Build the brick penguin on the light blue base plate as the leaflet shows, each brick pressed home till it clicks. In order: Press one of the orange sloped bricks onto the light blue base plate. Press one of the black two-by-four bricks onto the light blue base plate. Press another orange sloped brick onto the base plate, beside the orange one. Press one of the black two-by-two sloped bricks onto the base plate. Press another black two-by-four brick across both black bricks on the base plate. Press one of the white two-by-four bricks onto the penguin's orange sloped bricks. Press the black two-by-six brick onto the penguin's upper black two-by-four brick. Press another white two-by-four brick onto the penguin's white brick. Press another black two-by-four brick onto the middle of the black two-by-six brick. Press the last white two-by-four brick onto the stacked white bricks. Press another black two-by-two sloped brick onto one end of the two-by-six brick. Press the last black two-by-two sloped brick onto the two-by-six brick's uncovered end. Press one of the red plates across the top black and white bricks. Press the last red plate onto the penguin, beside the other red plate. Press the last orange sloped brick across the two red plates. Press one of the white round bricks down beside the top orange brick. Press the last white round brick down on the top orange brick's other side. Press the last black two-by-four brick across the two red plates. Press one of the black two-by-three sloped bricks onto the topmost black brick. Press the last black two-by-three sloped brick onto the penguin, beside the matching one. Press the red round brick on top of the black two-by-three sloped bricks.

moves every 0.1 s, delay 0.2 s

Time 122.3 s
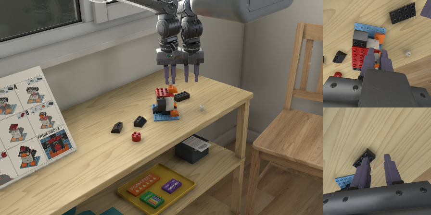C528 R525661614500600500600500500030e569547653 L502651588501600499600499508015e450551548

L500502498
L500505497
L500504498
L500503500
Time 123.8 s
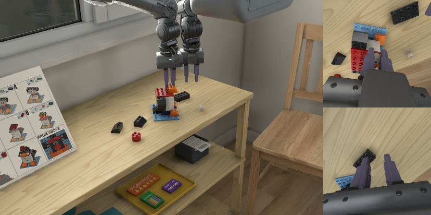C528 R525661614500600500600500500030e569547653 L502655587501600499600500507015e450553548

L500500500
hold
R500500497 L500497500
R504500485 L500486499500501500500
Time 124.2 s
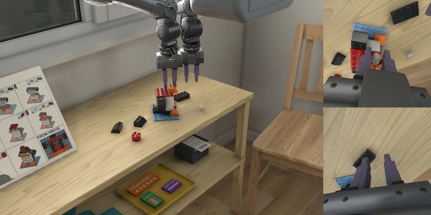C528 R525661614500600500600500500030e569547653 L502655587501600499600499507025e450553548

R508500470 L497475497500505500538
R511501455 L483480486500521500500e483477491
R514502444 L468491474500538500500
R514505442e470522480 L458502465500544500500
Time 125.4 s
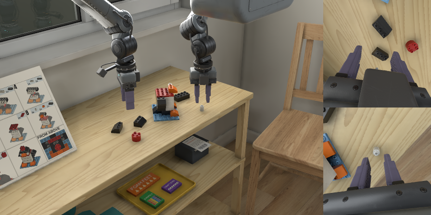C528 R533667579500600500600500500030e554563642 L461659556499600499521500402063e425537520

L489518491500517500500e499519482
L497511498501508500500
hold
hold
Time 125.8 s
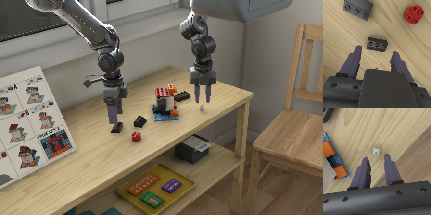C528 R533667579500600500600500500030e554563642 L453667549500600500485500401063e422545506

hold
R500511500
R500520500
R500519500 L500500500
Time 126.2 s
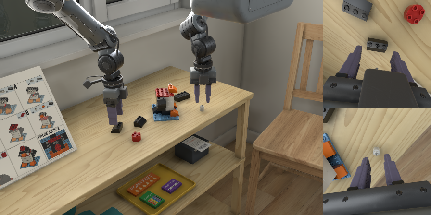C528 R532668579500600500600500500030e554563642 L453668549500600500484500401063e422546505

R500514501500500500470
R500510501
R500507500
hold
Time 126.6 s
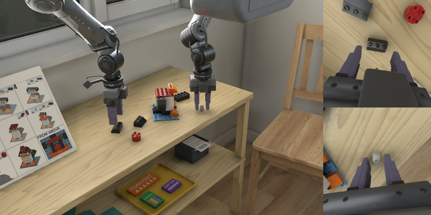C528 R533676579500600500600500500030e555567640 L453667549499600500484500401063e422546505

hold
hold
hold
hold
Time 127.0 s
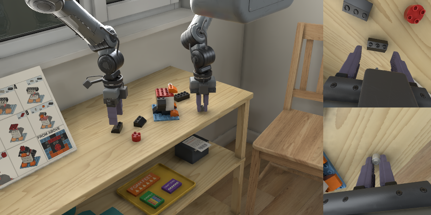C528 R533677579500600500600500501015e555568640 L453667549499600500484500401063e422546505

hold
R500489500
R498475499e493486503
R489464497e485480502
R480458494500498500500e479477499
R472457491500497499500e473476494
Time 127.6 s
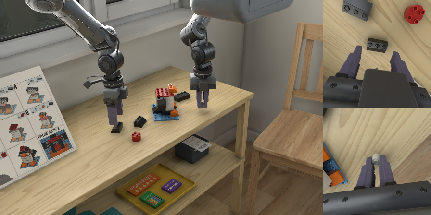C528 R532672579500600500600500500014e554565641 L453667549500600500484500401063e422546505

R466460489500497499500e470476489
R460465486500497500500e468476485
R458472486500497500500e464470479
R464488488500497499500e470479479
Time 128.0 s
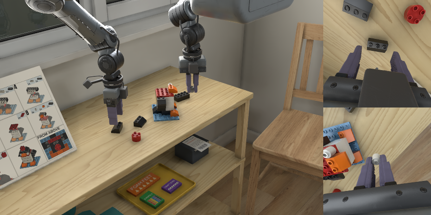C528 R520653576500600500600500504014e543555639 L453667549499600500484500401063e422546505

R472504490e482496483
R485514494500499500500
R496516499500499501500
R500510501
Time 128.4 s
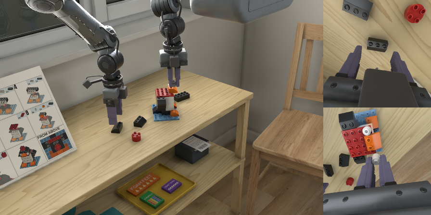C528 R504647571501600500600499508014e531547631 L453667549499600500484500401063e422546505

hold
R500500500
hold
hold
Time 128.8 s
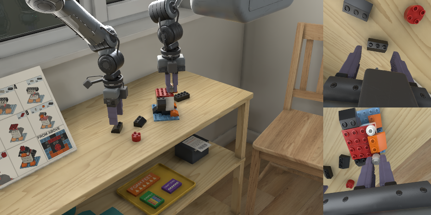C528 R503651571501600500600499509014e530549630 L453668549500600500484500401063e422546505

hold
R500503502
R500505503
R500505503
R500503501
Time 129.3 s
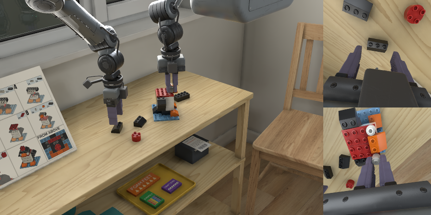C528 R503652570500600500600500509014e531550630 L453667549499600500484500401063e422546505

R500502500
R500503500
R500504500
R501505500
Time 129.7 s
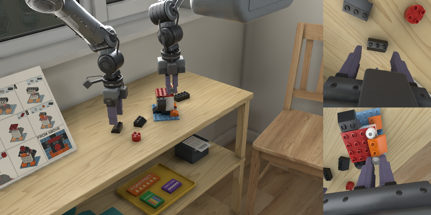C528 R503653571500600500600500509014e531551631 L453667549499600500484500401063e422546505

hold
hold
hold
R500500500500500500510
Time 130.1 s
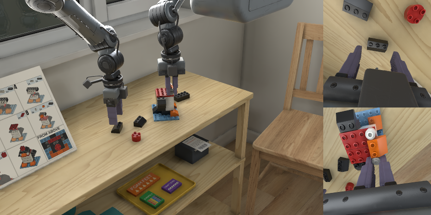C528 R503655571500600500600500509014e531551630 L453667549499600500484500401063e422546505

hold
hold
hold
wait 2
R500498500
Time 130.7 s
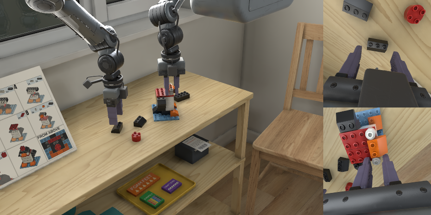C528 R503655571500600500600500509024e531551630 L453667549499600500484500401063e422546505

R500487500
R501476504500498500540
R506476523500490500540
R510482543500482500540
R514493553500479499540
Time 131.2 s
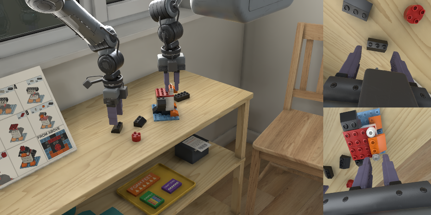C528 R503649572500600500600500510024e531548632 L453667549499600500484500401063e422546505

R514505555500479500540e536484529
R513519551500480500529
R511530545500482500500
R508538531500487500500
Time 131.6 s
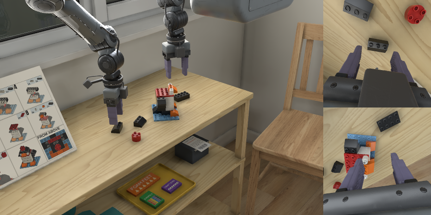C528 R510646593500600500592500539063e546539645 L453668549500600500484500401063e422546505

R505540517500491500500
R502533507500495501500e508526498
R500522502e507522498
R501511501
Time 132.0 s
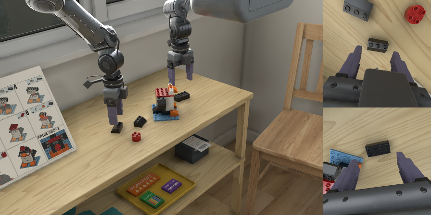C528 R514661608501600500582499558078e554545648 L453667549499600500484500401063e422546505

hold
R499500500500500500500
hold
R500502500
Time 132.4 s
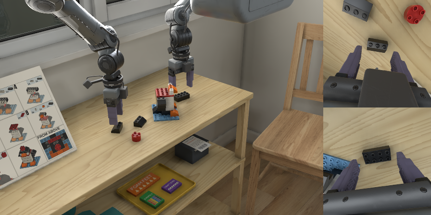C528 R514667608500600500581500559078e556550648 L453667549499600500484500401063e422546505

R500510500
R500519500
R500519500
R500514500500500500460
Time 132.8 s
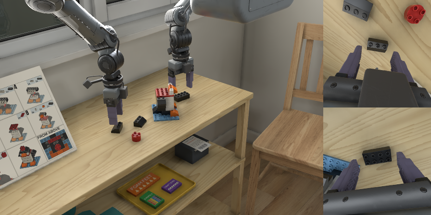C528 R514669608500600500581500559078e555552647 L453667549499600500484500401063e422546505

R500509501500500500460
R500507500500500500460
hold
R500501500500500500460
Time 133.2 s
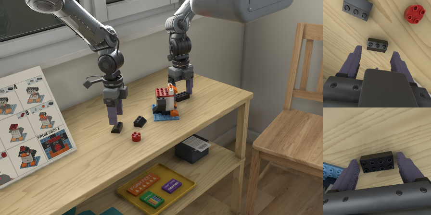C528 R514676608500600500581500559078e555556645 L453667549499600500484500401063e422546505

R500500500500500500490
R500500500500500500490
R500500500500500500490
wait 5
R499486500500498500500
R496470499500496500500
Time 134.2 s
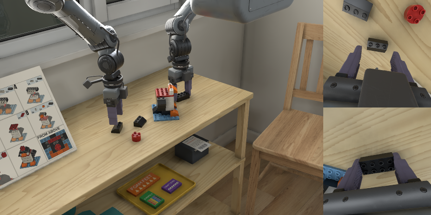C528 R514677608500600500581500559062e555557645 L453667549499600500484500401063e422546505

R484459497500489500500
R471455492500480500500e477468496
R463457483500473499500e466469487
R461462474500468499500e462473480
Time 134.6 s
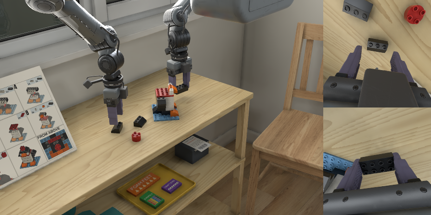C528 R511666608500600500576500566062e554550647 L453668549500600500484500401063e422546505

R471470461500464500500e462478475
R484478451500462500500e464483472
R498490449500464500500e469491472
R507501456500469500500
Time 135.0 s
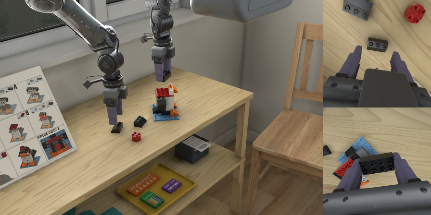C528 R495649597500600500536500593063e538537640 L453667549499600500484500401063e422546505

R507512475500482500500
R503518492
R500512500
R499504500500500500500
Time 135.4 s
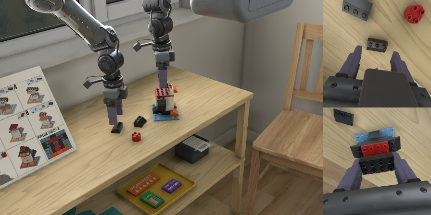C528 R495648579501600501492499600062e527536630 L453667549499600500484500401063e422546505

hold
R500500500
R501500501 L500502500
R502502501 L500510500e502511498
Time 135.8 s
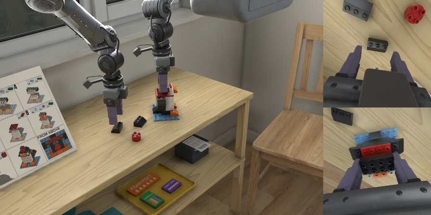C528 R495652579501600501492499600062e526539629 L453667549499600500484500401063e422546505

R503505500 L500519501e504521496
R502505500 L500519500e505521496
R501503500 L500515500500500500460e504515497
R500502500 L499510500500500500460e503509499
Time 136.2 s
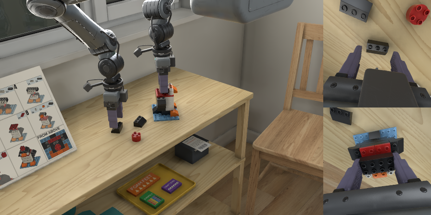C528 R496653579501600501492499600062e527539629 L453672549500600500484500401063e423551504

R500503500 L500506500500500500460e502506500
R500507500
R500511500 L500501500
R500512500 L500500499500500500460
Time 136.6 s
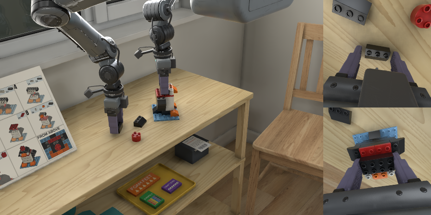C528 R496654579501600501492499600062e527540629 L453677549500600500484500401063e424555504

L500501499500500500490
L500501499500500500490
L500501499500500500490
hold
hold
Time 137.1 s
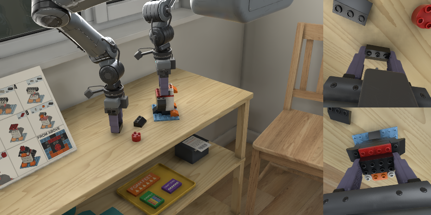C528 R496655579501600500492500600062e526541628 L453677549499600500484500401047e424555504

hold
hold
R500505500
R500501500500500500510
hold
R500500500
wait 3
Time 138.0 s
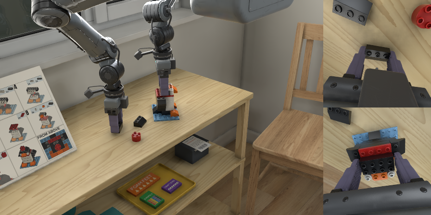C528 R496655579501600500492500600072e526541629 L453677549499600500484500401047e424556504

R500498500 L501499500500501500500
R500487500 L503488502500505500500
R503476504500500500522 L507476506500510500500
R515477521 L518468516500518500500
R530485538 L530465525500526500500
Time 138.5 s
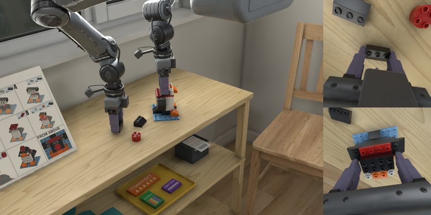C528 R496652579501600500492500600072e527539629 L453675549499600500481500402047e424554504

R538492547500500500500e541483537 L538464531500530500500e507479541
R538497548e547488537 L539465531499530500500
R537501547e558502537 L538468530499530500500
R537504546e566514533 L540470532500530500500
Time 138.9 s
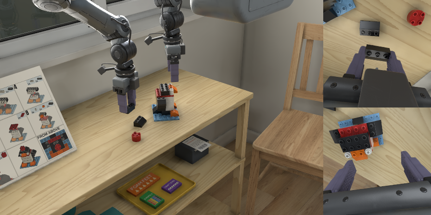C528 R508645593501600501492500600094e540531642 L465659559499600501447500415047e425546515

R535507542500500500500e562511525 L543472533500531500500
R529509536e555511517 L542476533500532500500
R518513524e535513508 L538487531500532500500
R509515512 L533498526500530500500
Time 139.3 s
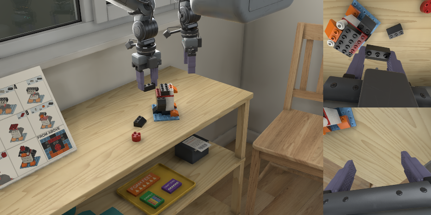C528 R524646612500600500492500600094e567534655 L484646572499600501414500449047e434537535

R503509503 L520508515500520500500
R500503501 L508515506500509500500
L501511501501503500500
L499504500501501500500
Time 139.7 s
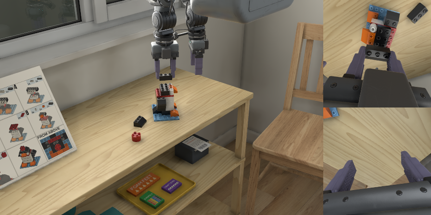C528 R530651619500600500492500600094e577538656 L498643583499600501401499487047e446536548

hold
hold
L500503499
L499505499500499500500
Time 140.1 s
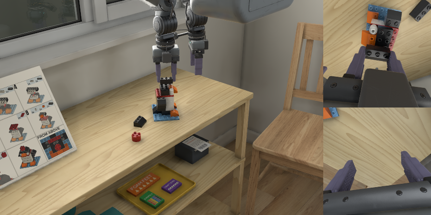C528 R530651619500600500492500600094e577538656 L498647583499600502400499492047e447537549

L499504499
L500503499
L500502500
L500503500
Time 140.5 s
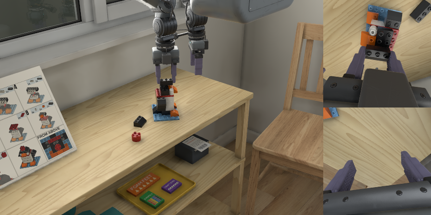C528 R530651619500600500492500600094e577538656 L498648583499600501400499492047e447538549

L500507500
L500510500
hold
L500507500500500500500
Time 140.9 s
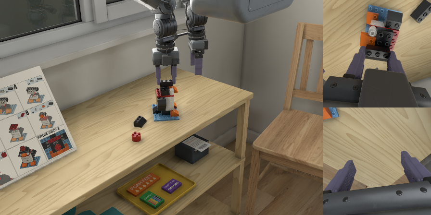C528 R530651619500600500492500600094e577538656 L498649583499600501400500491047e447539549

hold
hold
L500504500
L500501500500500500510
L500500500
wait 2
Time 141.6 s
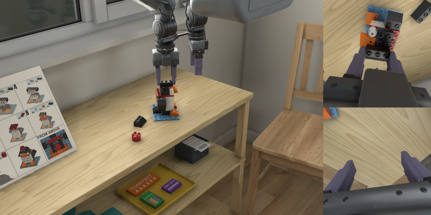C528 R530651619500600500492500600094e577538656 L498650583500600501400500492047e447540549

hold
hold
L500498500
L500487500500499500500
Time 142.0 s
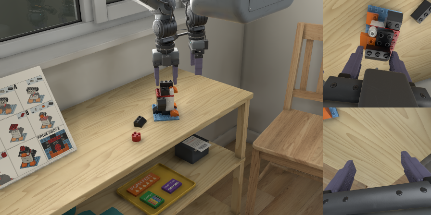C528 R530651619500600500492500600094e577538656 L498650583500600501400500492057e447540549

L497476497500496500506
L486478485500481500500
L474488472500464500500
L467501464500457500500e469504461
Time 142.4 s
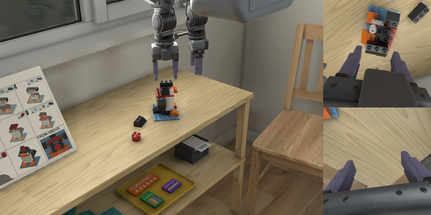C528 R530651619500600500492500600094e577538656 L498644582500600501401500489063e445536548

R500500499 L465513462500457500500e472509458
L468526465500459500500
L472537469499463500500
L481543477499473500500
